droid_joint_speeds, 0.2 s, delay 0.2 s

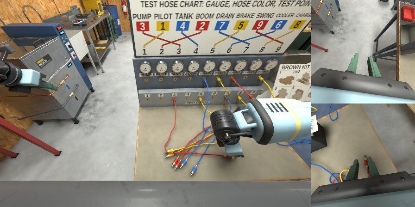R joints 110 50 -120 130 -105 103 1, 317 -333 76, -9 -57 -82, -99 16 0, 27. L joints 124 81 -98 114 -104 68 -145, 503 437 260, 57 1 -82, 0 -100 -1, 27. Torso joints 478. Base. Head 0 47. Camera 142 0 549, 68 0 -73, 0 -100 0

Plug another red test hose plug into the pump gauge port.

[-0.03, -0.01, -0.02, -0.01, -0.03, -0.02, 0.01, 0.76, 0.00, -0.01, 0.00, 0.00, 0.00, 0.00, 0.00, 0.75, 0.000, 0.000, 0.000, 0.00, 0.00, 0.00]
